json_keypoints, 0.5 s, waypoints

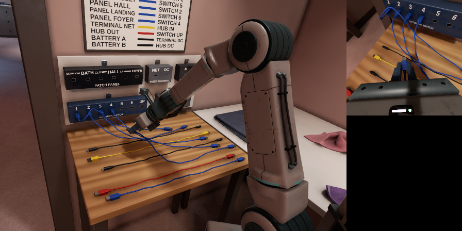R 465 -398 103, 62 -25 -74, -40 -92 -2, 14. Base. Camera 300 335 555, 2 -89 -45, -99 -8 11
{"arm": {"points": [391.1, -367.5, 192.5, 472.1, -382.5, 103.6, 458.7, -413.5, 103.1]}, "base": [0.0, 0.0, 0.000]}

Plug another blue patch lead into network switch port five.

{"arm": {"points": [434.3, -442.9, 197.2, 496.0, -501.1, 111.7, 480.6, -513.8, 111.6]}, "base": [0.1, 0.0, 0.000]}
